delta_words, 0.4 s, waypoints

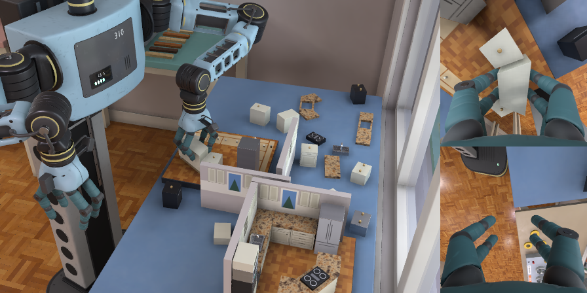R -289 667 703, 0 100 0, 92 0 -40, 56, tips 19 -36 131, 19 36 131, -19 36 131, -19 -36 131. L -70 812 1105, 0 100 0, -78 0 -63, 37, tips 19 26 130, 19 -27 131, -19 -27 131, -19 26 131. Base. Camera 894, 0 59 81, 100 0 0

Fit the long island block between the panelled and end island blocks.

R right 0 tipaway 0 open 1t500500500i500499499m500500500r500499500 L right 3 down 12 away 5 ccw 1 close 15t500481493i500531487m500530488r500471488
